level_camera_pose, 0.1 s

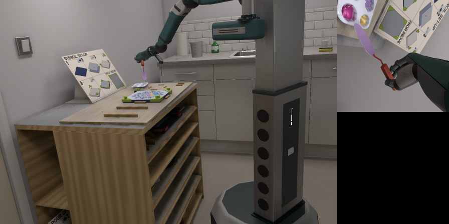R -200 210 2040, -16 32 93, -98 5 -19, 13, tips 16 32 125, 24 61 125, 6 59 125. Base. Camera 1227, -3 28 96, 100 9 0
R450553760484532593402505481013t500500500i500500500m500500500 B500500500

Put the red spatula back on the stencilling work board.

R458556753487542590401503484000t501520494i498493497m499489494
